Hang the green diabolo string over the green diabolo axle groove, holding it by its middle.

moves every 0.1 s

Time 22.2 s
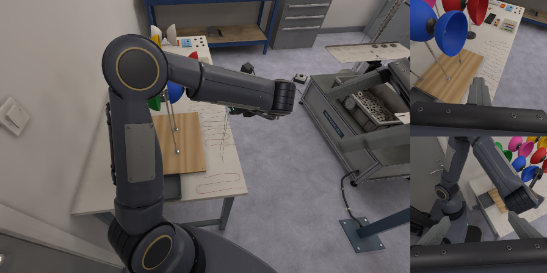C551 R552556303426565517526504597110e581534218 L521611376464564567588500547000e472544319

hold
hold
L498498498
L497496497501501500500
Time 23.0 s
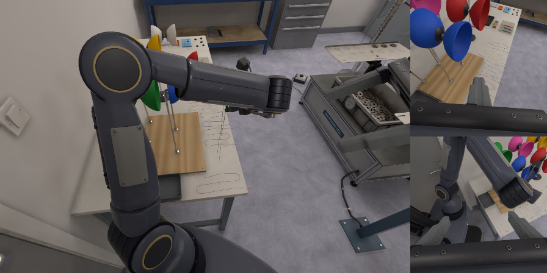C551 R552556303426565517526505597110e581534218 L518606374466564569590500544000e467541315

L482473490501504500500
L480470488501505500500
L477466486501505500500
L474461485501506501500
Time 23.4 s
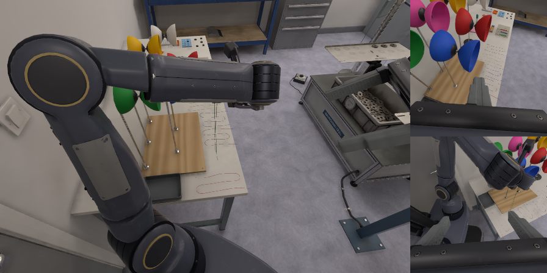C551 R552556303426565517526505597110e581534218 L509591368471563572593500537000e455537304

L473458483500507501500
L472458483500507500500
L471456483501507500500
L471457483501507500500
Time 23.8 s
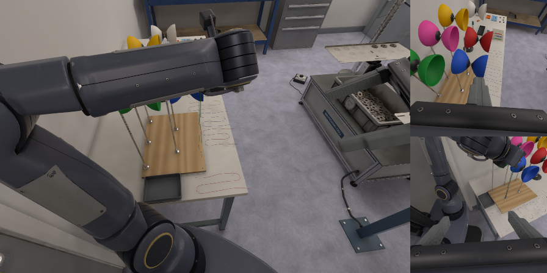C551 R552556303426565517526505597110e581534218 L497574362479562576596500526000e440535286

L471456482501507501500
L471456482501507501500
L472457483501506500500
L472457484501506500500
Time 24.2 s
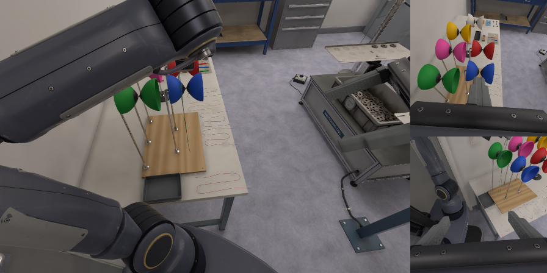C551 R552556304426565517526505597110e581534219 L485555355487561578599500517000e430538270

L472458486501505500500
L472459487501504500500
L473460490501503500500
L473461492501502501500
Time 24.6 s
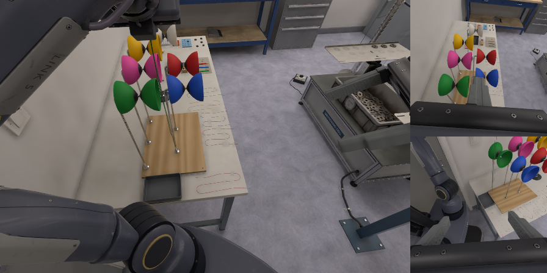C551 R553556305426565516525504597110e583533220 L476539351491560579599500512000e427541263

L472462494501500501500
L473465496501498500500
L475467500501497500500
L476468503501497500500
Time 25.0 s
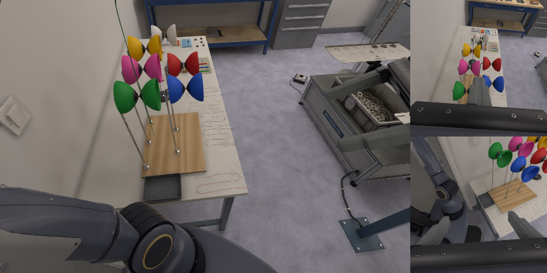C551 R553556305426565516525504597110e583533220 L464523350490559580599500513000e427541263

L478473507501497501500
L480476510501496501500
L483479514501496500500
L485482516501496500500
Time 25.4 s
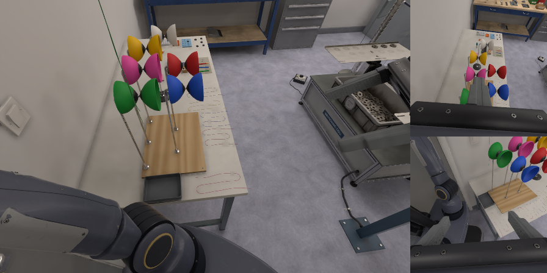C551 R553556305426565516525504597110e583533220 L455512355485559580598500518000e431538269

L487486518
L489489520501498500500
L492492522
L494495523
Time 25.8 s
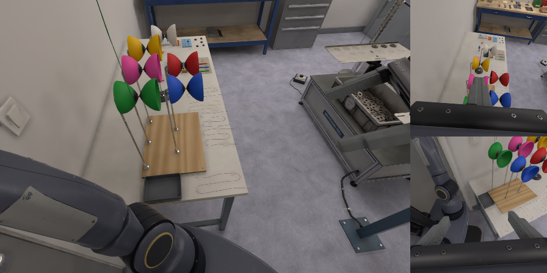C551 R553556305426565516525504597110e583533220 L451508363483558580598500521000e435536275

L496498522
L496499520
L497499516
L498499514
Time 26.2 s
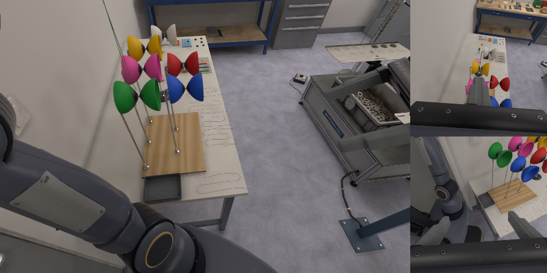C551 R553556305426565516525504597110e583533220 L449508372483558580598500521000e439535281

L499499511
L499499508
L499499505
L499499502
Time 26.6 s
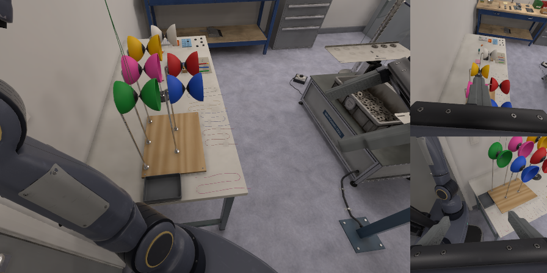C551 R553556305426565516525504597110e583533220 L449508376483558580598500521000e440534283

hold
L500500499
hold
hold
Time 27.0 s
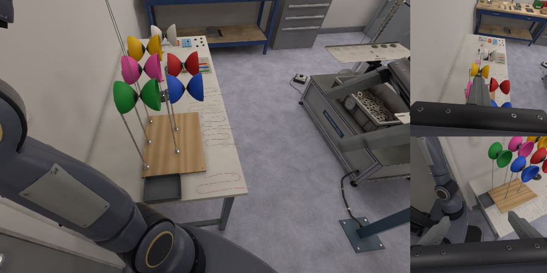C551 R553556305426565516525505597110e583533220 L449508376483558580598500521000e440534283

hold
hold
L500499498
hold
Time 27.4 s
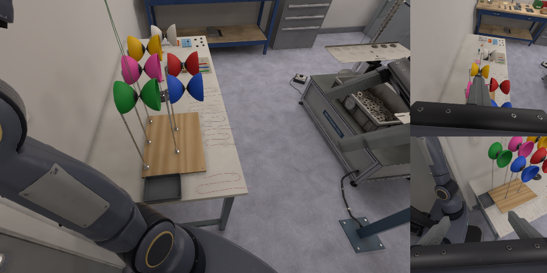C551 R553556305426565516525505597110e583533220 L449508376483558580598500521000e440534283

hold
hold
hold
hold
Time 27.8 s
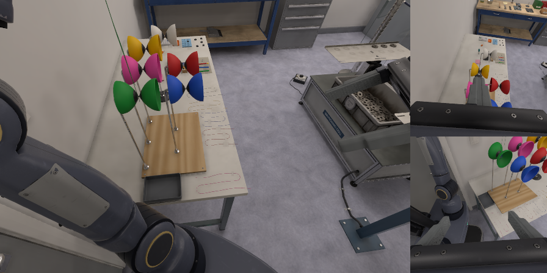C551 R553556305426565516525505597110e583533220 L449508376483558580598500521000e440534283

hold
hold
hold
hold
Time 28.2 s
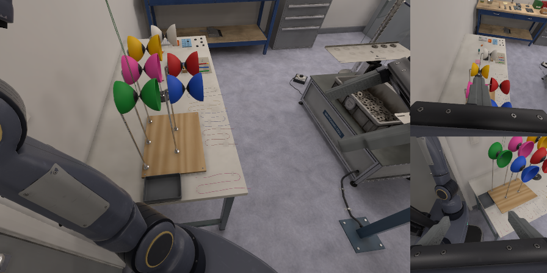C551 R553556305426565516525505597110e583533220 L449508376483558580598500521000e440534283

hold
hold
hold
hold
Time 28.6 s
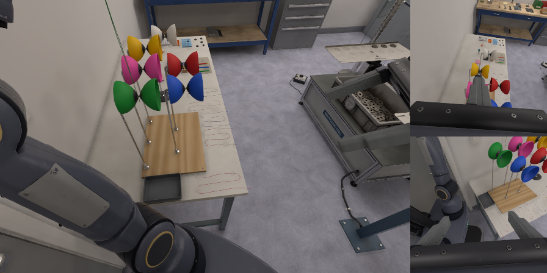C551 R553556305426565516525505597110e583533220 L449508376483558580598500521000e440534283

hold
hold
hold
hold
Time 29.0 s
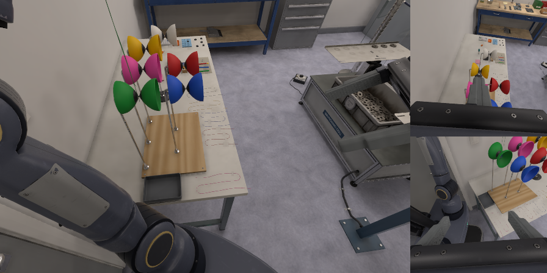C551 R553556305426565516525505597110e583533220 L449508376483558580598500521000e440534283

hold
hold
hold
hold
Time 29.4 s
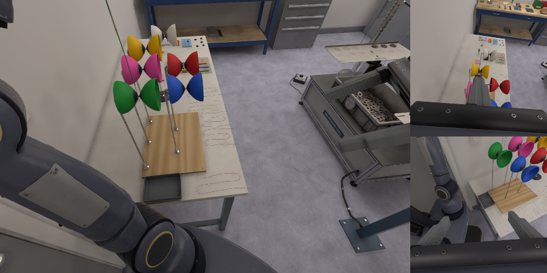C551 R553556305426565516525505597110e583533220 L449508376483558580598500521000e440534283

hold
hold
hold
hold
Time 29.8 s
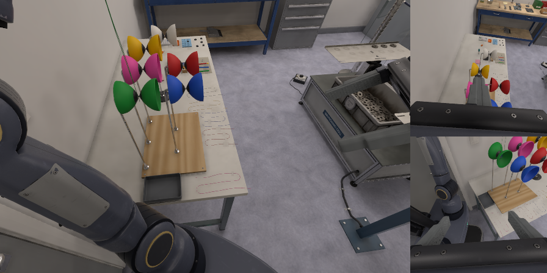C551 R553556305426565516525505597110e583533220 L449508376483558580598500521000e440534283

hold
hold
hold
hold
hold
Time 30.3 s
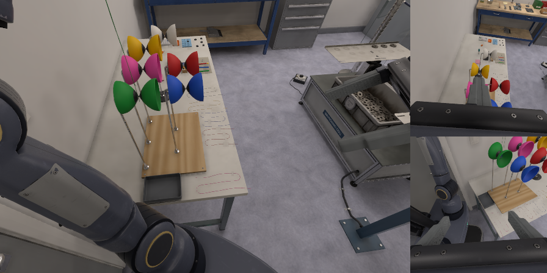C551 R553556305426565516525505597110e583533220 L449508376483558580598500521000e440534283

hold
hold
hold
hold
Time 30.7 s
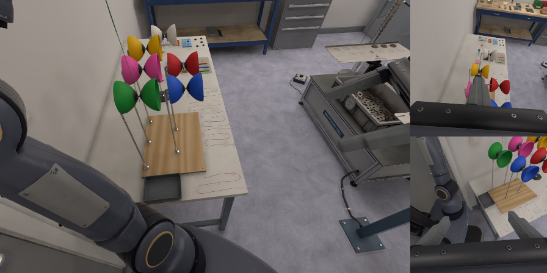C551 R553556305426565516525505597110e583533220 L449508376483558580598500521000e440534283

hold
L501501498
L501503498
L502506499
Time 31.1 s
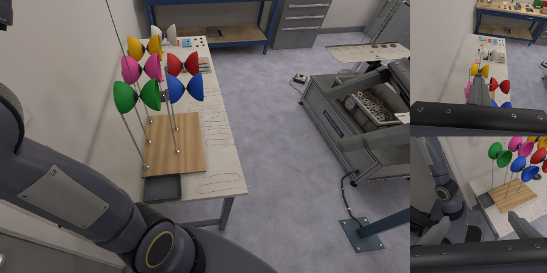C551 R553556305426565516525505597110e583533220 L449509376483558580598500521000e440534283

L503510499
L503514498
L503517497
L502517495
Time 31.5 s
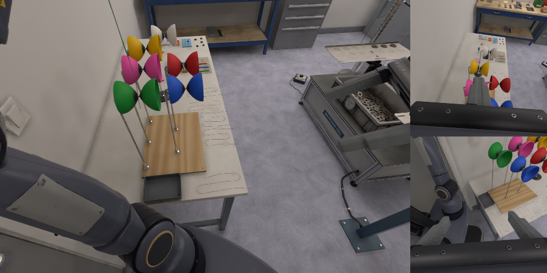C551 R553556305426565516525505597110e583533220 L451516376483558580598500521000e438535278

L502517494499500500500
L501517492
L501516492499500500500
L501516492498500499500
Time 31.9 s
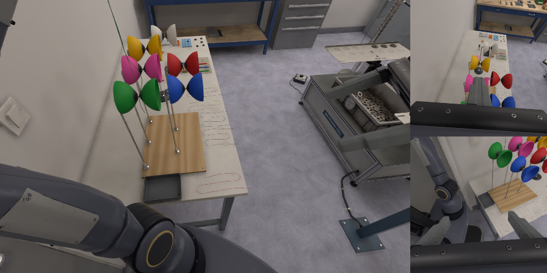C551 R553556305426565516525505597110e583533220 L451523373483559579598500521000e434536272

L501516492
L501517492499500500500
L501517492499500500500
L500517493e498502488
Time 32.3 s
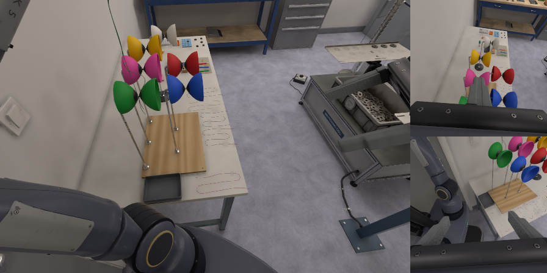C551 R553556305426565516525505597110e583533220 L452530371483560578598500521000e432537267

L500517495498500499500e499502489
L500516496498501500500
L500518497
L500518498499501500500
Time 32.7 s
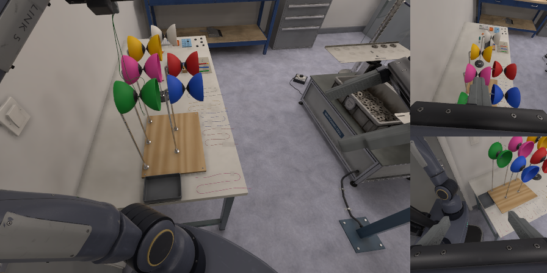C551 R553555305426565516525505597110e583533220 L452537370484562577598501520000e431538263

L500517499498501499500
L500517499498502499500
L500518499
L500518499499501500500
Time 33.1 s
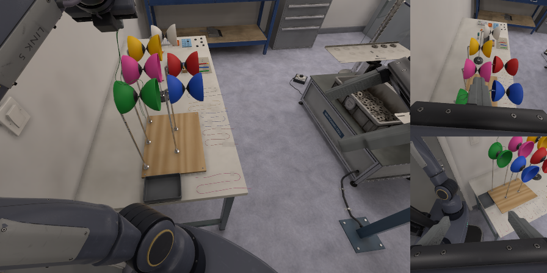C551 R553555305426565516525504597110e583533220 L452546370486564576598500518000e430539260

L500518499498501500500
L500517499
L500517499499501500500
L500518499499502500500
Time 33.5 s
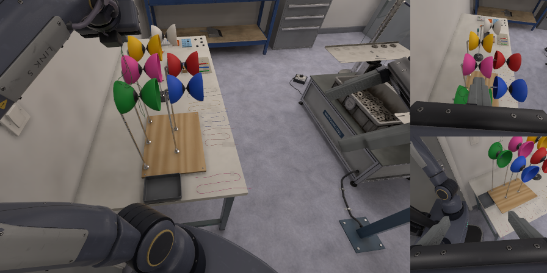C551 R553555305426565516525504597110e583533220 L452554370487565575599500517000e429540259

L500518499498502499500
L500518499
L500518499499501500500
L500517499499501500500
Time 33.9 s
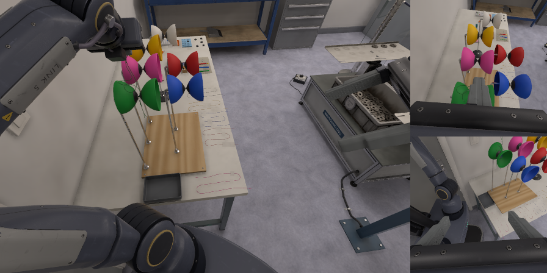C551 R553555305426565516525504597110e583533220 L452562370489567573599500515000e428541257

L500517499498501500500
L500518499
L500518499499502500500
L500518499499502500500
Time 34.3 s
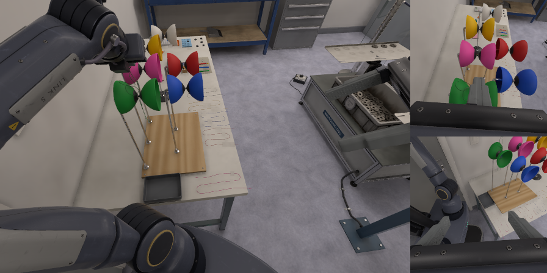C551 R553555305426565516525504597110e583533220 L452569370490568572599500513000e428541256

L500518499
L500518499498501499500
L500517499
L499517500499501500500
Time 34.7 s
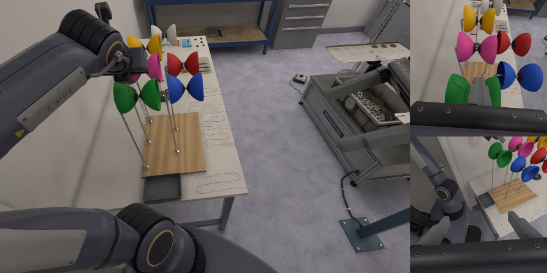C551 R553555305426565516525504597110e583533220 L452578370492570571599500511000e428542256

L497517501
L497516502
L496515502
L497514502
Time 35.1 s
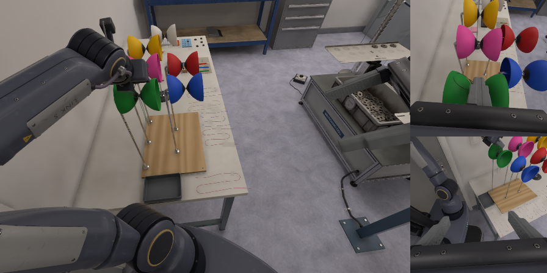C551 R553555305426565516525504597110e583533220 L451584371492570571599500511000e428541256

L497512501
L498508500
L498504500
hold
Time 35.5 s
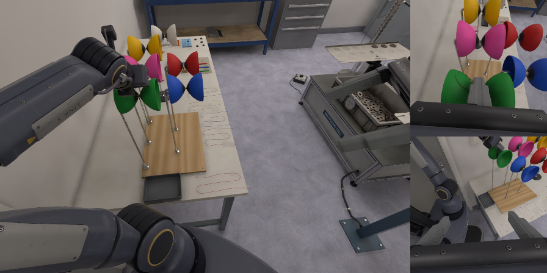C551 R553555305426565516525504597110e583533220 L450588372492570571599500511000e429541256

hold
L500500499
hold
hold
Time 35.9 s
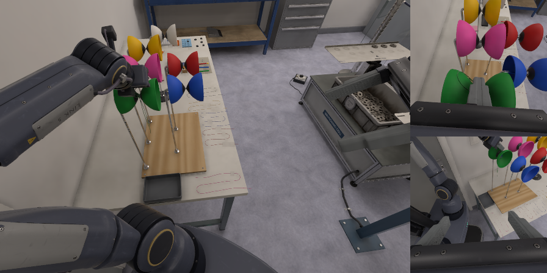C551 R553555305426565516525504597110e583533220 L450588372492570571599500511000e429541256

L500499499
hold
hold
hold
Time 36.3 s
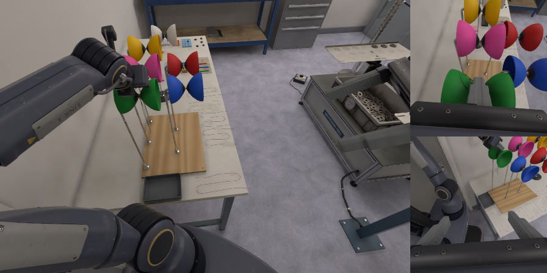C551 R553555305426565516525504597110e583533220 L450588372492570571599500511000e429541256

hold
hold
hold
hold
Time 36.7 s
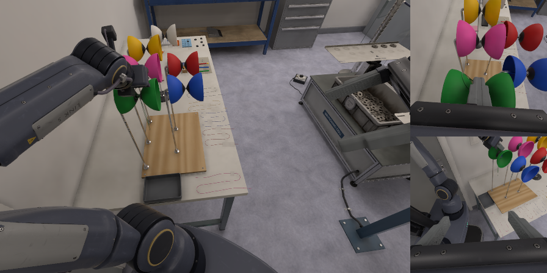C551 R553555305426565516525504597110e583533220 L450588372492570571599500511000e429541256

hold
hold
hold
hold
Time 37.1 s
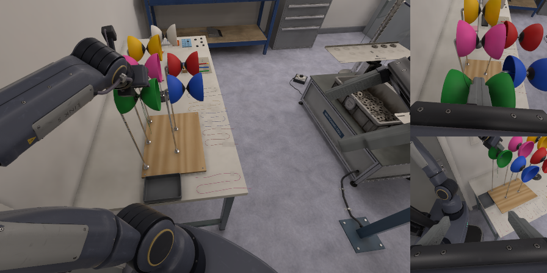C551 R553555305426565516525504597110e583533220 L450588372492570571599500511000e429541256

hold
hold
hold
hold
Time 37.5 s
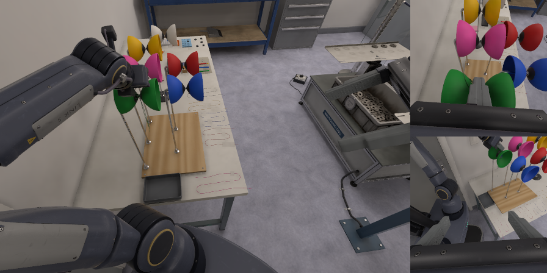C551 R553555305426565516525504597110e583533220 L450588372492570571599500511000e429541256

hold
hold
hold
hold
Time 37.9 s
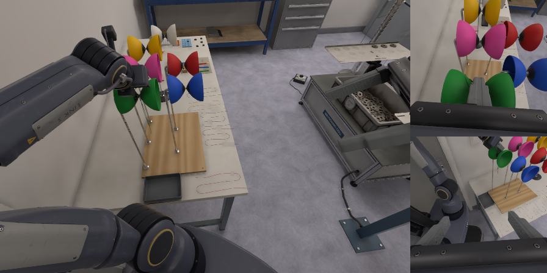C551 R553555305426565516525504597110e583533220 L450588372492570571599500511000e429541256

hold
hold
hold
hold
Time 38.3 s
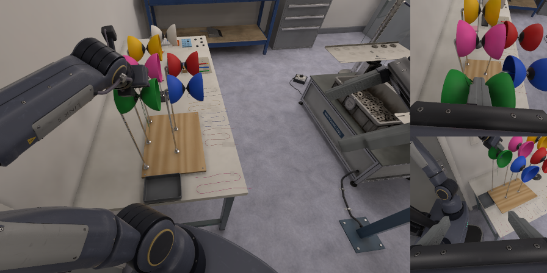C551 R553555305426565516525504597110e583533220 L450588372492570571599500511000e429541256

hold
hold
hold
L500497499
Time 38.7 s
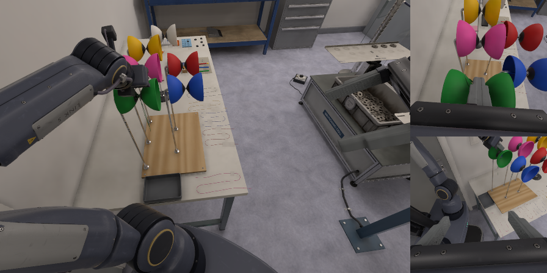C551 R553555305426565516525504597110e583533220 L450588372492570571599500511000e429541256

L500494499
L501490498
L502486497
L502481497
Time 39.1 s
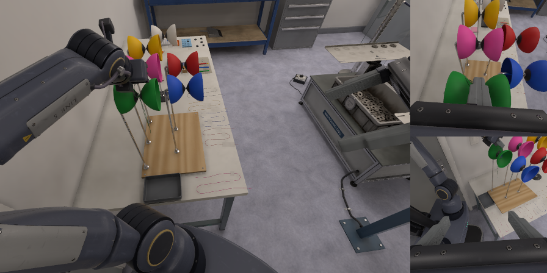C551 R553555305426565516525504597110e583533220 L450583371492570571599500511000e428541256

L502479497
L502477498
L502476498501500500500
L502476498501499500500
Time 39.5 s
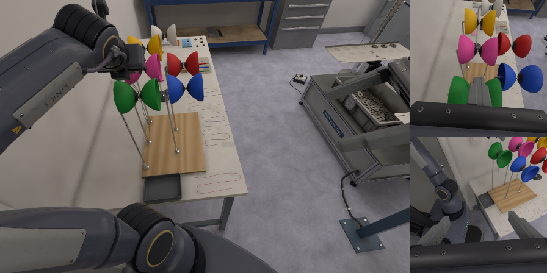C551 R553555305426565516525504597110e583533220 L451574370492570571599500511000e428542256

L501475498502499500500
L501475499502499500500
L501475499
L501474499501499501500
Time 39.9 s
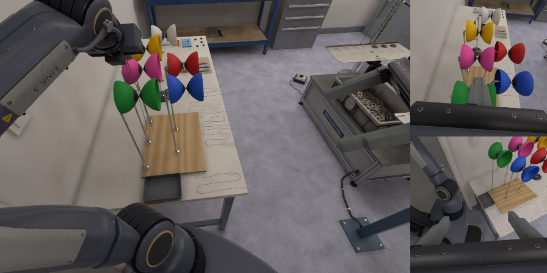C551 R553555305426565516525504597110e583533220 L451564370491568572599500512000e428541257

L501474499502499501500
L501477499502499500500
L501480499
L501486499501499500500
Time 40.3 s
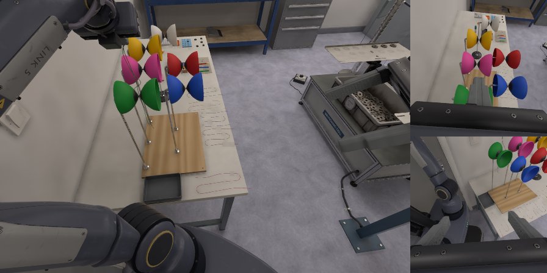C551 R553555305426565516525504597110e583533220 L452554370490567574599500514000e428541259

L501491499
L500496499
hold
hold
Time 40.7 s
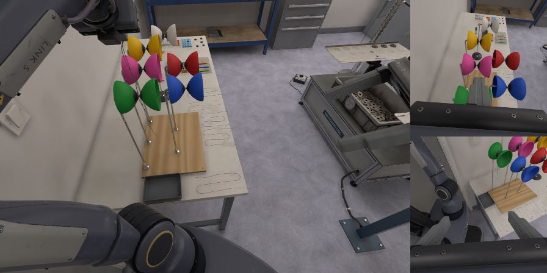C551 R553555305426565516525504597110e583533220 L452552370489566574599500514000e429540260

hold
hold
hold
hold
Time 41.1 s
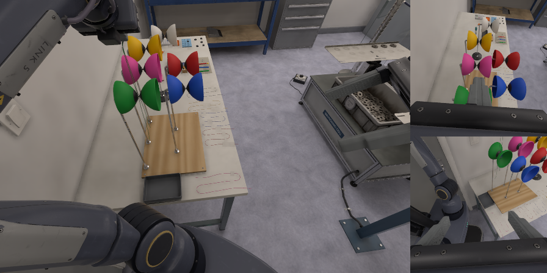C551 R553555305426565516525504597110e583533220 L452552370489566574599500514000e429540260

hold
hold
hold
hold
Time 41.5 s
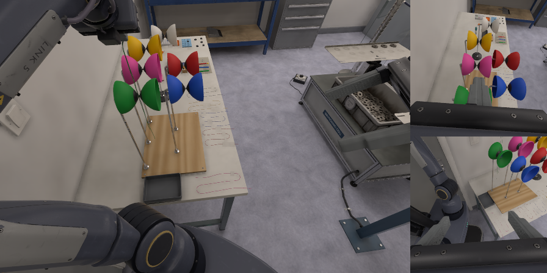C551 R553555305426565516525504597110e583533220 L452552370489566574599500514000e429540260

hold
hold
hold
hold
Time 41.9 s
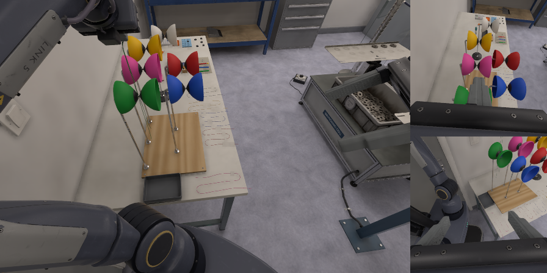C551 R553555305426565516525504597110e583533220 L452552370489566574599500514000e429540260

hold
hold
hold
hold
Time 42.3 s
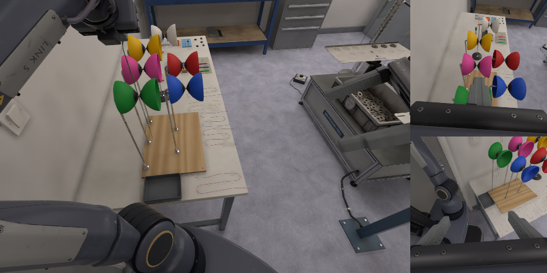C551 R553555305426565516525504597110e583533220 L452552370489566574599500514000e429540260

hold
hold
hold
hold
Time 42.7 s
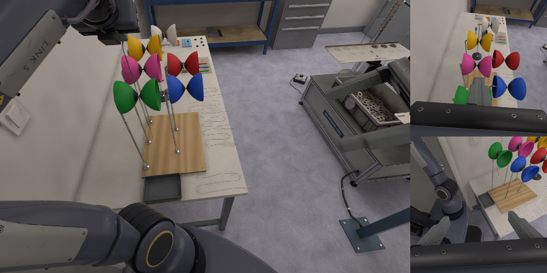C551 R553555305426565516525504597110e583533220 L452552370489566574599500514000e429540260

hold
hold
hold
hold
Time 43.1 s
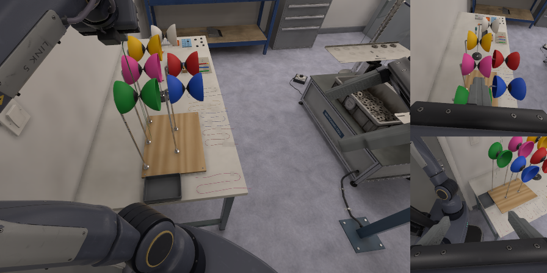C551 R553555305426565516525504597110e583533220 L452552370489566574599500514000e429540260

hold
hold
hold
hold
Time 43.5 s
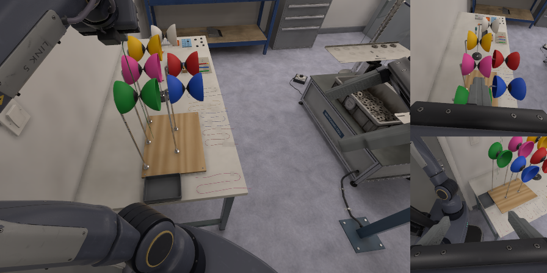C551 R553555305426565516525504597110e583533220 L452552370489566574599500514000e429540260

hold
hold
L500500499
L500501499
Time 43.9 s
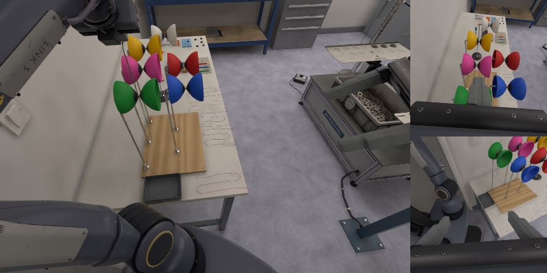C551 R553555305426565516525504597110e583533220 L452553370489566574599500514000e429540260

L500504499
L500506499
L499507499499501500500
L499508499
